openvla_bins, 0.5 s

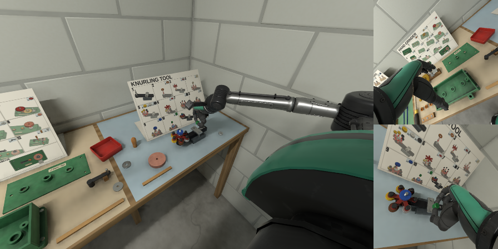R 53 -1 663, -5 77 63, -32 -61 72, 3, tips 17 33 106, 19 58 108, 6 45 62, -11 43 56, -22 42 51. L -469 149 207, -4 79 61, 61 50 -61, 96, tips 15 12 123, 21 -106 124, 4 -106 125, -13 -107 122, -28 -104 102. Base. Head -38 34. Camera 1367, 4 -79 -61

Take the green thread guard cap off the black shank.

159 124 138 125 184 171 1 128 127 128 128 128 128 128 128 128 128 128 128 128 128 128 128 128 128 128 128 128 255 128 128 128 128 128 128 128 128 128 128 128 128 128 128 128 128 128 128 128 128
